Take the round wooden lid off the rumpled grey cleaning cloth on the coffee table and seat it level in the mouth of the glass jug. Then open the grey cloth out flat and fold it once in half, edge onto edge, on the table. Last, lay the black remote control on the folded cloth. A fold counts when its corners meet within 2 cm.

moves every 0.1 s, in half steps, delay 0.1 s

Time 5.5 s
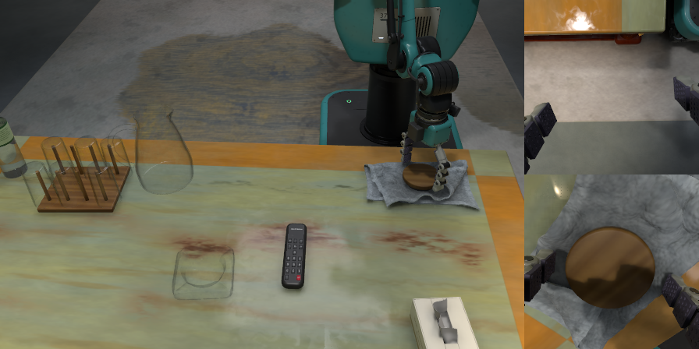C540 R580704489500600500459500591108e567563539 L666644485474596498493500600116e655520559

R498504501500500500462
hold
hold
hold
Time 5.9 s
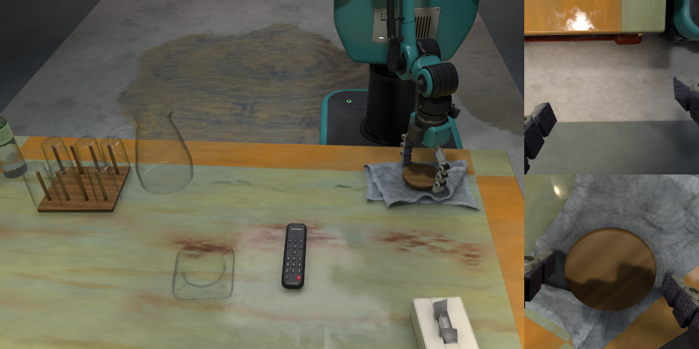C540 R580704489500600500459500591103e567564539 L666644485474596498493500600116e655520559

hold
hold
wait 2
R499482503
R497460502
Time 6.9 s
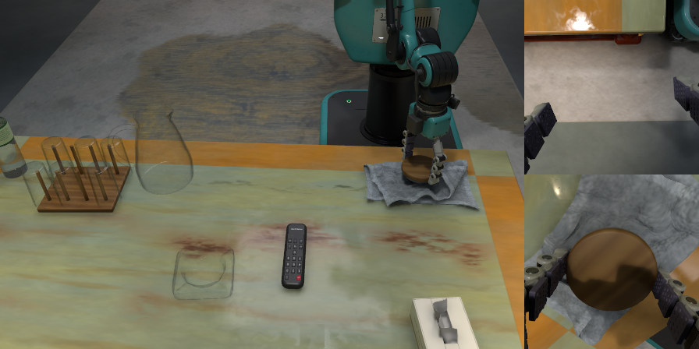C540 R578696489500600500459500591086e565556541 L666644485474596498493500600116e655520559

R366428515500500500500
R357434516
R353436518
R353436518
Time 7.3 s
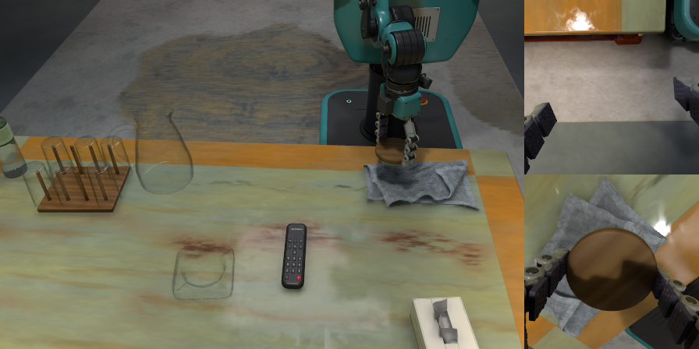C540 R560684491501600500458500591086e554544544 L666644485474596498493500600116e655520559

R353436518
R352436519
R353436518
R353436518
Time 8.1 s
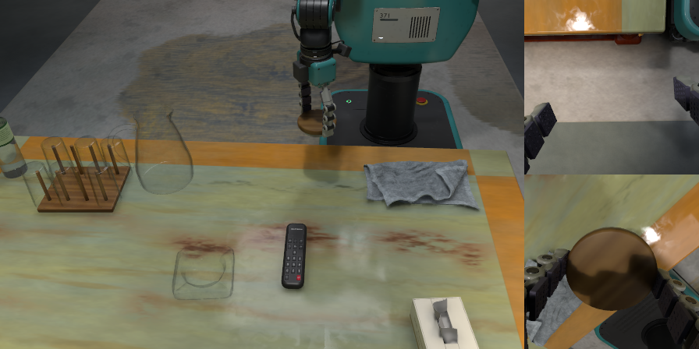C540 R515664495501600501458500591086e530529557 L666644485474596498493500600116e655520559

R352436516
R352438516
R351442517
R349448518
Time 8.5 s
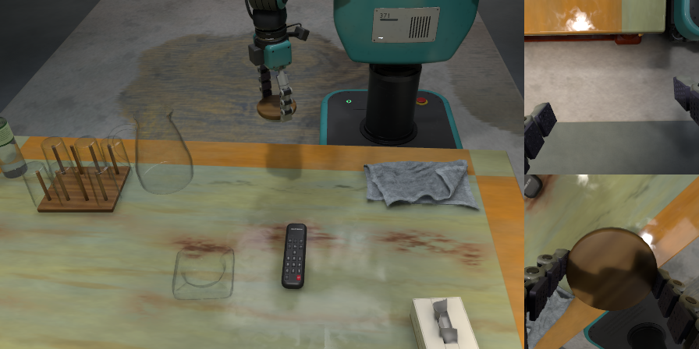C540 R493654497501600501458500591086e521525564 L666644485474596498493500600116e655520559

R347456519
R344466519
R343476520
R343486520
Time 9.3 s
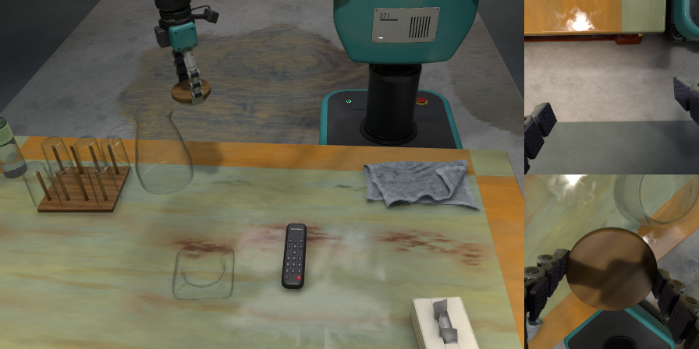C540 R446645502501600501458500591086e502530570 L666643485474596498493500600116e655520559

R379506515 L501502502
R410506513
R447504508
R474502503
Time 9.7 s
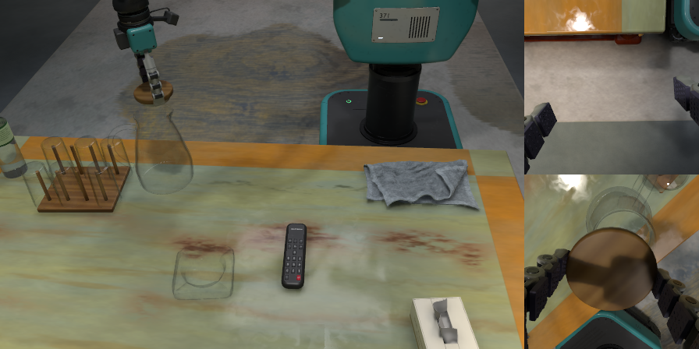C540 R426646505501600501458500591086e493539570 L666643485474597498493500600116e655520559

hold
hold
hold
hold
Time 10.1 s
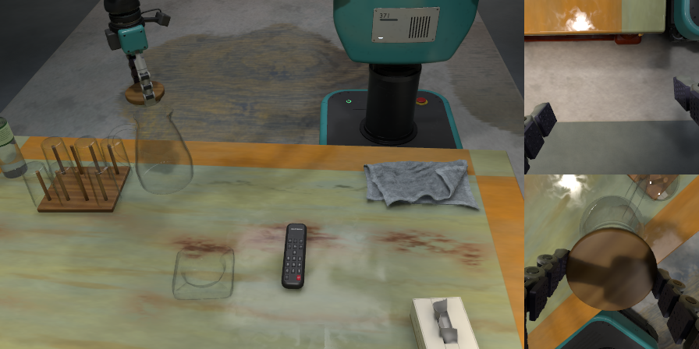C540 R422646505500600500458500591086e491540570 L666644485474597498493500600116e655520559

hold
hold
R504498502
hold
hold
R503500501
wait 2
R502510503
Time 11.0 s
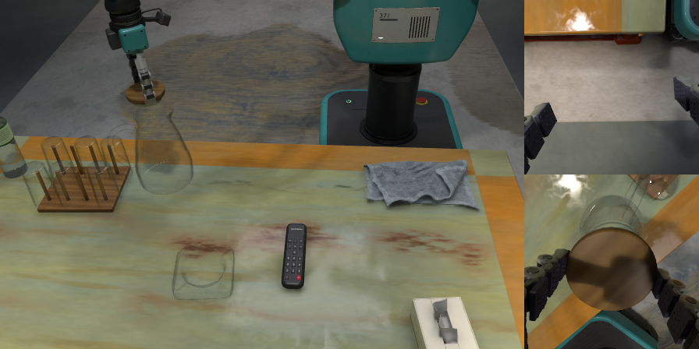C540 R423646505500600500458500591086e492540570 L666644485474597498493500600116e655520559

R504522507
R505536509498500501500
R505544509
R504544507
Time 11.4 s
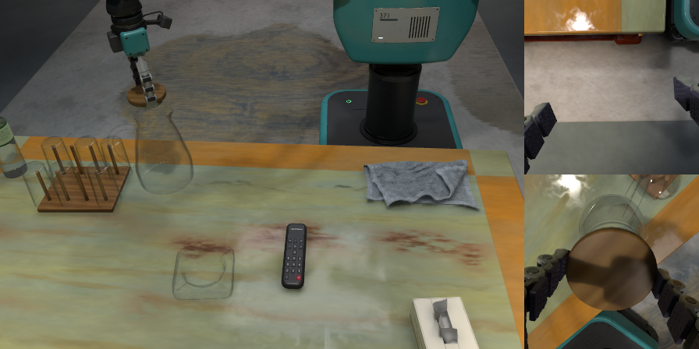C540 R423649505500600500458500591086e491541570 L666644485474597498493500600116e655520559

R502538503
R501526502
R501514502
hold
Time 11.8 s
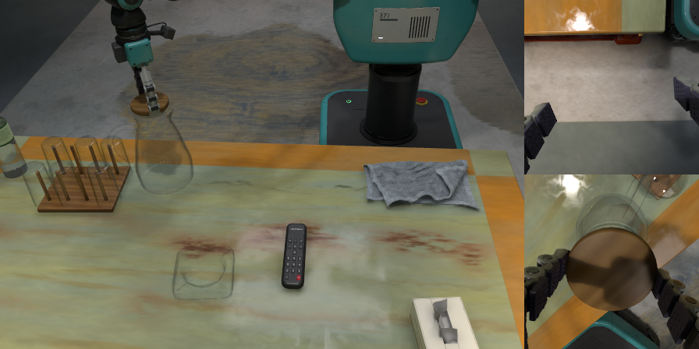C540 R423655506500600500458500591086e490543569 L666644485474597498493500600116e655520559

hold
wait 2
R501504502
R499510503
R499514503
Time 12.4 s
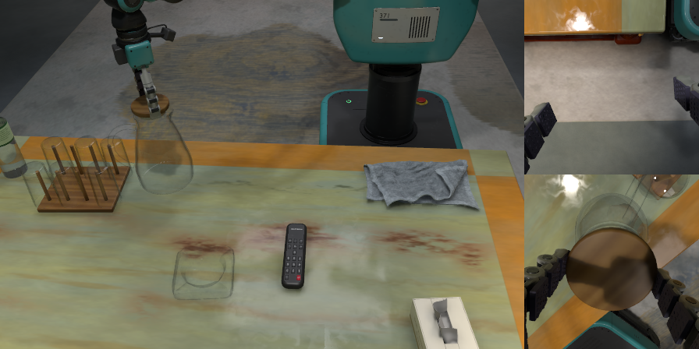C540 R423655506500600500458500591086e490544569 L666644485474597498493500600116e655520559

R499516503
R501514502
R501514502
R501512502
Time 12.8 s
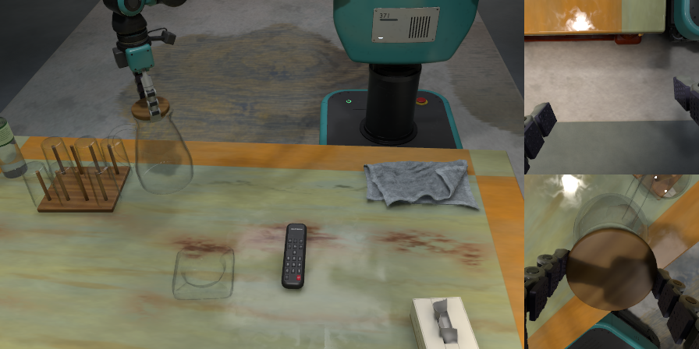C540 R423658506500600500458500591086e489545568 L666644485474597498493500600116e655520559

R501512502
R501512502
R501500502
hold
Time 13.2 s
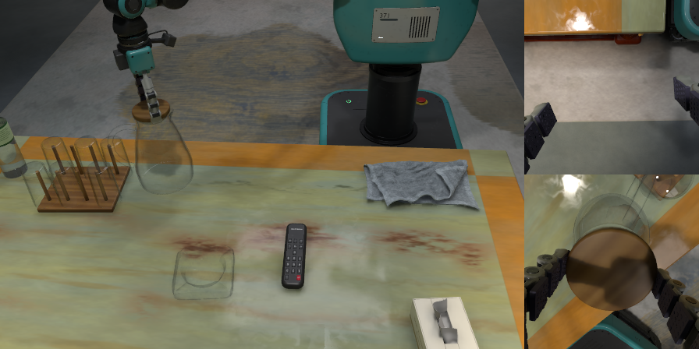C540 R423659506500600499459501591086e489546568 L666643485474597498493500600116e655520559

hold
hold
hold
hold
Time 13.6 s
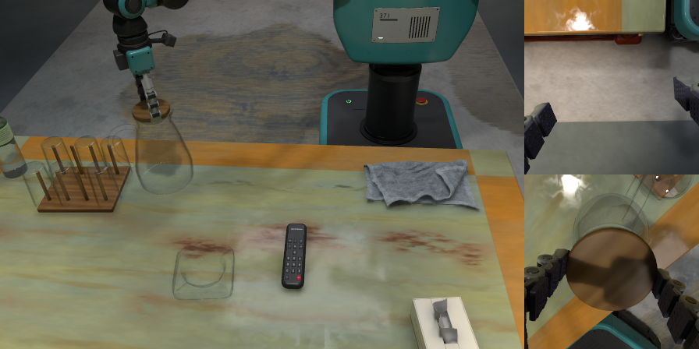C540 R423659506500600500458500591086e489546568 L666644485474597498493500600116e655520559

R501500502501500502520
hold
hold
hold
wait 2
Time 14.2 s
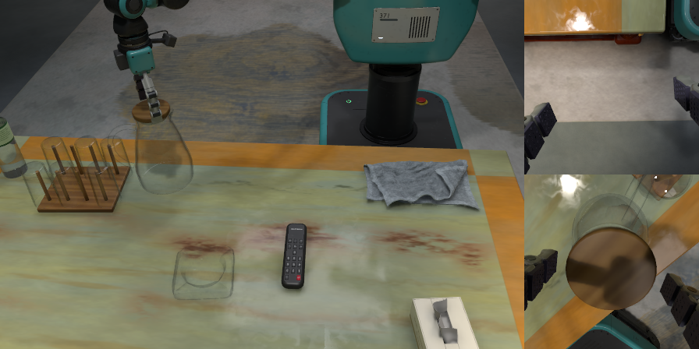C540 R423659506500600500458500591106e489545568 L666644485474597498493500600116e655520559

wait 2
R500492500
R501474502
R509452499500498500500
R522426499500494500500
R550422494500484500500
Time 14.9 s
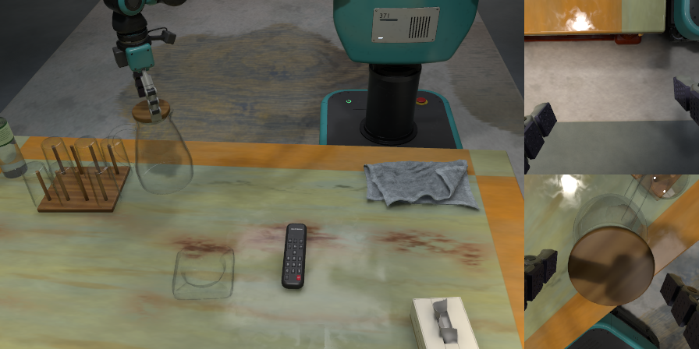C540 R423656506500600500458500591106e490544569 L666644485474597498493500600116e655520559

R586440489500472500500
R618466485500462500500
R642490482500454500500
R649504483500452500464
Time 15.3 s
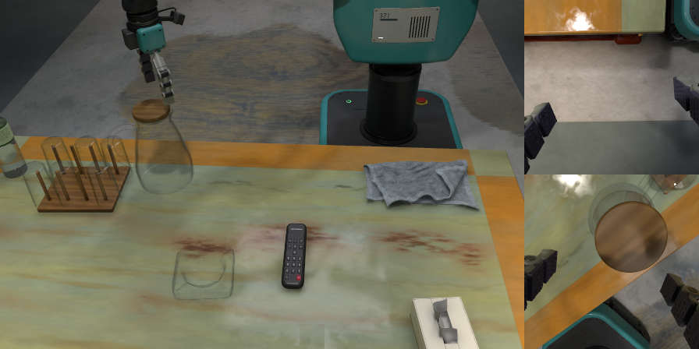C540 R433646505499600500448500586106e497534570 L666643485474597498493500600116e655520559

R649514483501450497500
R645524483501452497500
R641536483501452497500
R639544484502452499500
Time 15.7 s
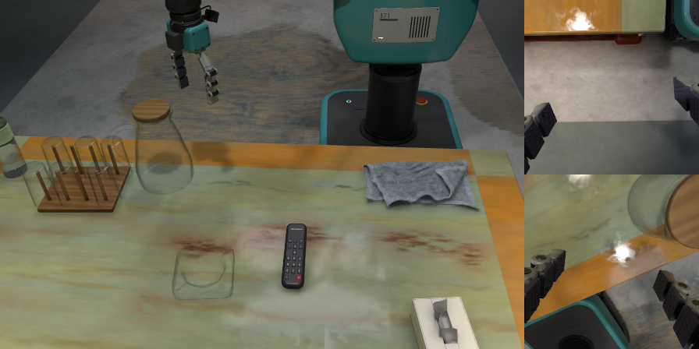C540 R456647502499600500428499570082e507527569 L666644485474597498493500600116e655520559

R637546485500452500500
R637548485500452500500
R636550484501454497500
R634550485501454497500
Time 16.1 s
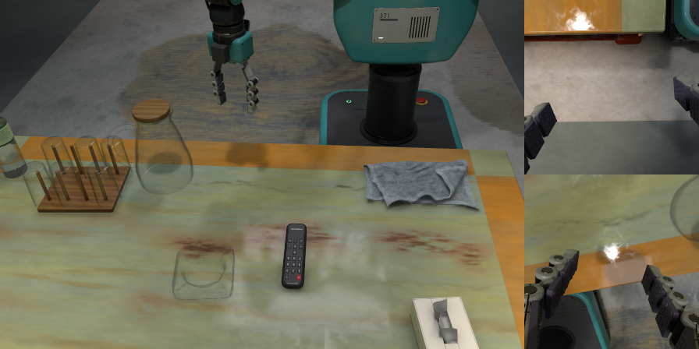C540 R476654499499600500413499550070e514526566 L666644485474597498493500600116e655520559

R634552485501454497500
R634550485501452497500
R636550484499452498500
R636550484499452498500
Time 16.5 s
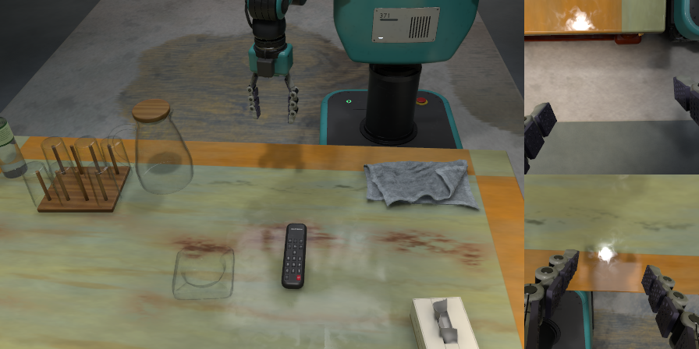C540 R497661497499600500404499527070e522528560 L666644485474597498493500600116e655520559

R634552485500454500500
R634552485502454499500
R634552485502454499500
R634550485501454497500
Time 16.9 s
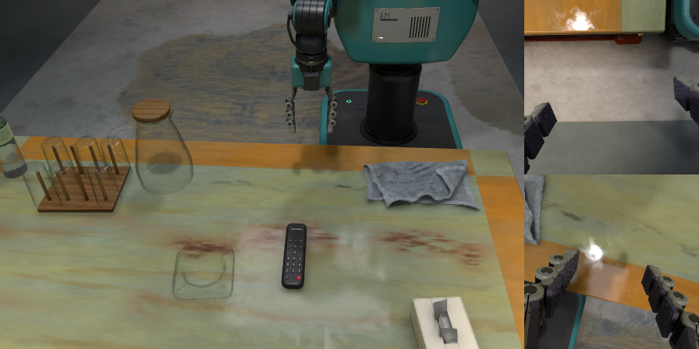C540 R517669494499600500400499502070e531532554 L666644485474597498493500600116e655520559

R634550485499452498500
R634550485499452498500
R634550485499452498500
R634550485501454497500
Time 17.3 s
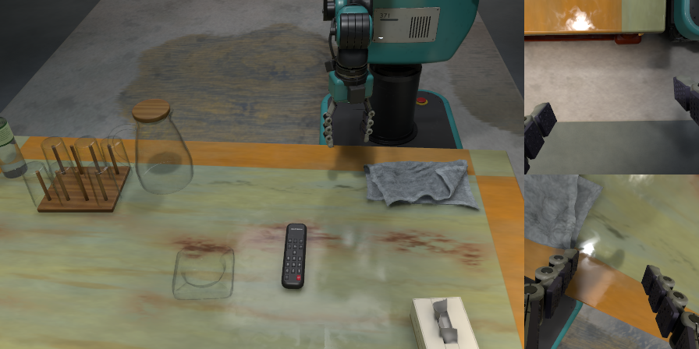C540 R538677492499600500403499478070e542538548 L666644485474597498493500600116e655520559

R634552485501454497500
R634550485502454499500
R630550485500456500500
R617544486499460498500
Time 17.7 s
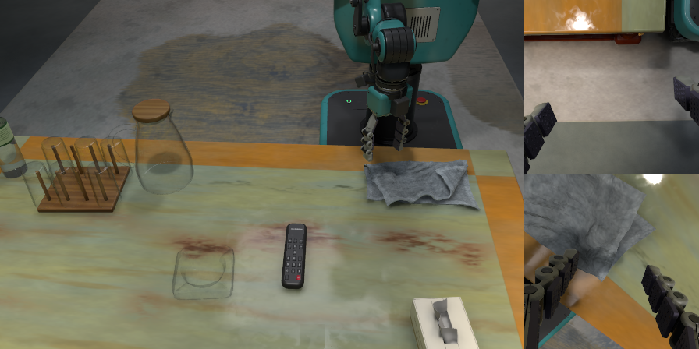C540 R558684489499600501411500455070e553545544 L666644485474597498493500600116e655520559

R593536490499468498500
R565526492499476498500
R537514497
hold
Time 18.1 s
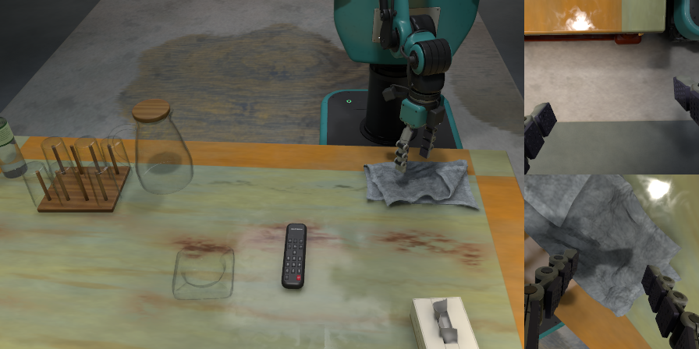C540 R574690487499600501421500439070e563551542 L666644485474596498493500600116e655520559

hold
hold
hold
hold
hold
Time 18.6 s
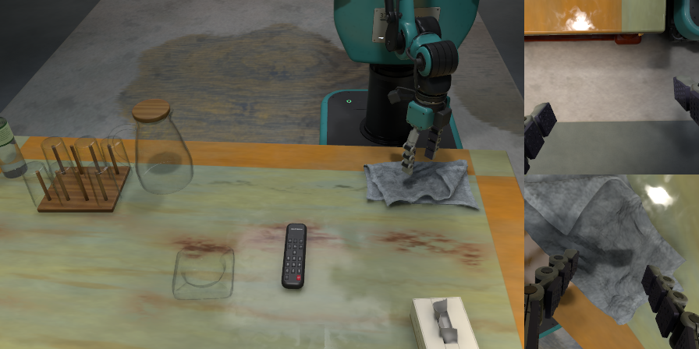C540 R577691487499600500423500436070e564552542 L666644485474596498493500600116e655520559

R497502502
hold
hold
R497502502
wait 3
R500514500
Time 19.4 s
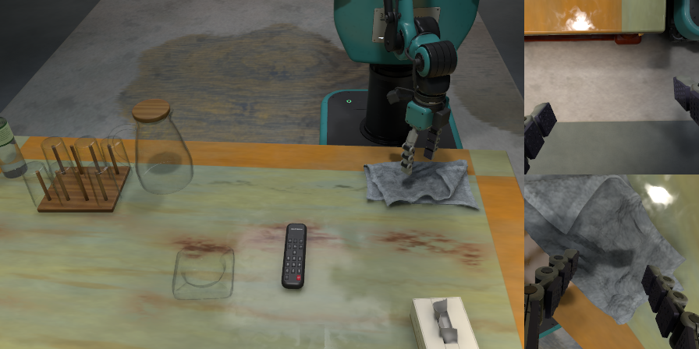C540 R576691487499600500423500436070e564552542 L666644485474596498493500600116e655520559

R500530500
R501554497499500498500
R501570497
R500572500
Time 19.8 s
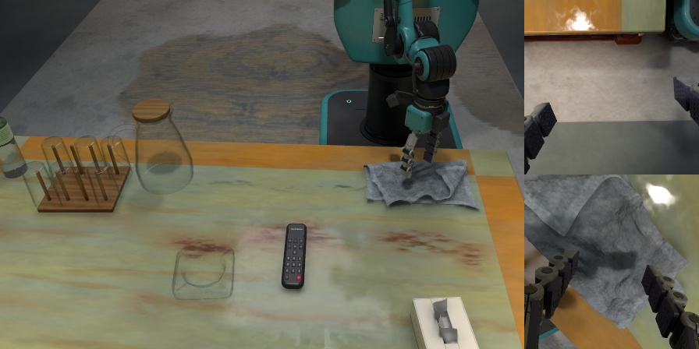C540 R576694487499600500423500436070e564555541 L666644485474596498493500600116e655520559

R500564500
R499550503
R499536503
R499524503
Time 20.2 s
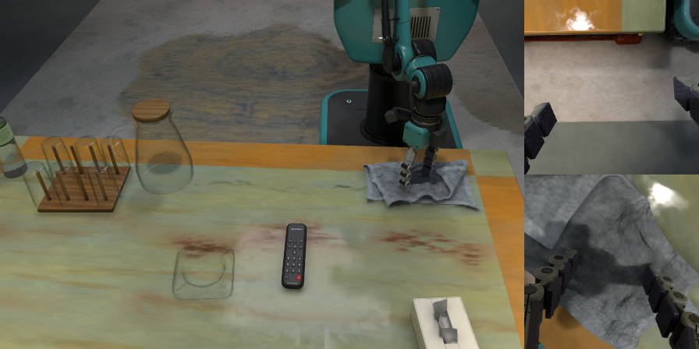C540 R576704486500600500423500436070e565564538 L666644485474596498493500600116e655520559

hold
hold
hold
hold
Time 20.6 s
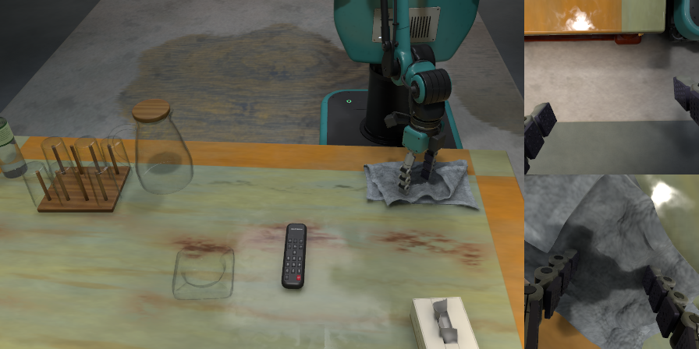C540 R577707487500600500423500436071e565566537 L666644485474596498493500600116e655520559

R497504499502504499500
R491504496502508499500
R483504491500518500500
R474504487500528500500
R465504483500538500500
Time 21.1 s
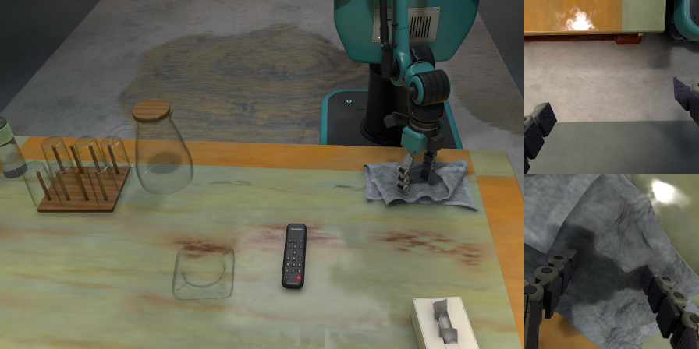C540 R575707486500600501420501440070e564566537 L666644485474596498493500600116e655520559

R459504482500546500500
R457504478500550500500
R455504478498552501500
R455504478498552501500
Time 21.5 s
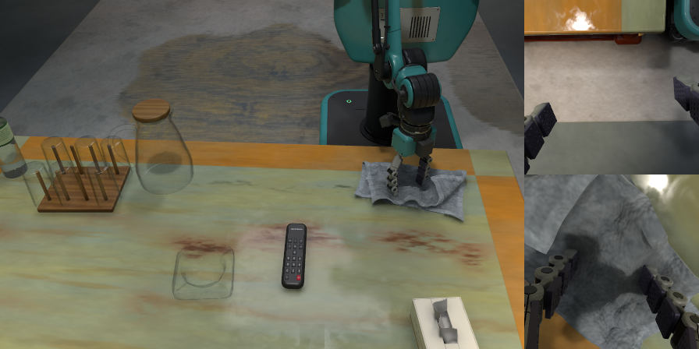C540 R570707483501600501408501460070e561567536 L666644485474596498493500600116e655520559

R455504478498552501500
R455506478500552500500
R455504478500552500500
R454504476501552502500
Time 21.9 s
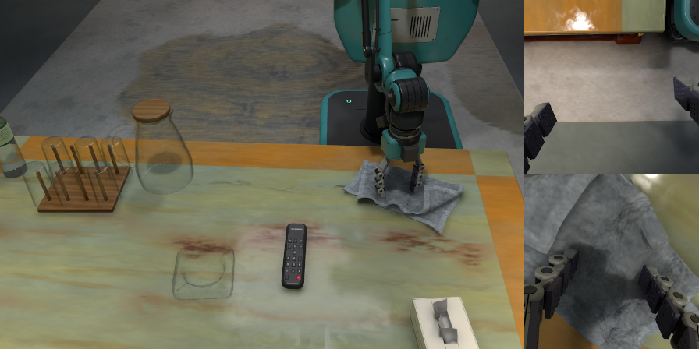C540 R564707480501600501401501485070e557568535 L666644485474596498493500600116e655520559

R454504476499552503500
R454504476499552503500
R453504479498552501500
R455504478498550501500
